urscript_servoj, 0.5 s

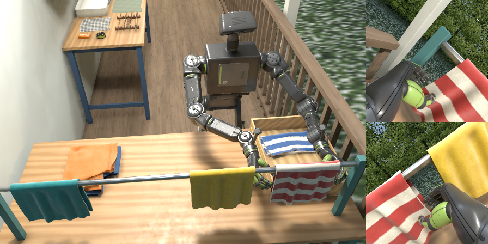R joints 73 4 -72 55 -5 -41 149, 771 50 1042, 67 69 -28, 73 -68 10, 35, tips 15 22 125, 21 72 126, 4 72 126, -12 73 121, -28 74 109. L joints 52 32 -35 70 1 -31 129, 770 292 1039, 84 -53 -16, -53 -85 -1, 34, tips 15 -22 124, 21 -72 125, 4 -72 125, -12 -72 121, -28 -74 109. Torso joints 390. Base. Camera 1601 -330 2119, -75 2 -66, 6 100 -3
servoj([1.2821, 0.0668, -1.2554, 0.9520, -0.0855, -0.7154, 2.6021]) # right
rq_move(161) # right
set_thumb([0.015, 0.022, 0.125]) # right
set_index([0.021, 0.072, 0.126]) # right
set_middle([0.004, 0.072, 0.126]) # right
set_ring([-0.012, 0.073, 0.121]) # right
set_little([-0.028, 0.074, 0.109]) # right
servoj([0.9149, 0.5538, -0.6134, 1.2274, 0.0238, -0.5425, 2.2486]) # left
rq_move(163) # left
set_thumb([0.015, -0.022, 0.124]) # left
set_index([0.021, -0.072, 0.125]) # left
set_middle([0.004, -0.072, 0.125]) # left
set_ring([-0.012, -0.072, 0.121]) # left
set_little([-0.028, -0.074, 0.109]) # left
set_torso([0.390])
set_base([0.000, 0.000, 0.0000])

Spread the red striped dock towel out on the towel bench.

servoj([1.3223, 0.0736, -1.2889, 0.9261, 0.0663, -0.6265, 2.4648]) # right
set_index([0.021, 0.072, 0.125]) # right
servoj([1.0313, 0.6685, -0.8354, 1.1786, 0.3786, -0.3823, 2.0477]) # left
set_index([0.021, -0.072, 0.126]) # left
set_middle([0.004, -0.071, 0.125]) # left
set_base([0.000, 0.000, -0.0006])
